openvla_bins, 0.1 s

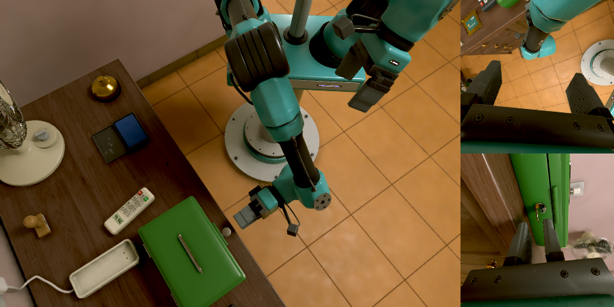R 29 177 901, -82 57 -6, -14 -31 -94, 20. L 233 -126 645, -40 65 65, -1 -71 70, 94. Camera 936, 0 -39 -92

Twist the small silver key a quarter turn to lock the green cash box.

121 133 127 128 128 128 53 128 128 128 128 128 128 255
